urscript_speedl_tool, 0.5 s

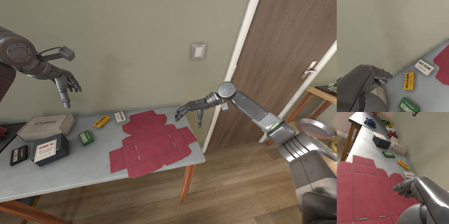R 102 425 439, -23 97 -10, -96 -21 17, 96, tips 15 -12 123, 21 106 124, 4 106 125, -13 107 122, -28 104 102. L -357 256 399, 0 100 0, 24 0 -97, 96, tips 15 12 123, 21 -106 124, 4 -106 125, -13 -107 122, -28 -104 102. Base. Head -14 37. Camera 1389, 1 63 77, 100 -1 0

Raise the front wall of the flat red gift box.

speedl(in_tool([0.000, 0.000, -0.001, 0.00, 0.00, 0.00]), a=5) # right
rq_move(0) # right
set_thumb([0.000, 0.000, 0.000]) # right
set_index([0.000, 0.000, 0.000]) # right
set_middle([0.000, 0.000, 0.000]) # right
set_ring([0.000, 0.000, 0.000]) # right
set_little([0.000, 0.000, 0.000]) # right
speedl(in_tool([0.031, 0.005, 0.054, 0.04, -0.06, 0.08]), a=5) # left
rq_move(0) # left
set_thumb([0.000, 0.000, 0.000]) # left
set_index([0.000, 0.000, 0.000]) # left
set_middle([0.000, 0.000, 0.000]) # left
set_ring([0.000, 0.000, 0.000]) # left
set_little([0.000, 0.000, 0.000]) # left
set_base([0.000, 0.000, 0.000])
set_head([0.00, 0.00])
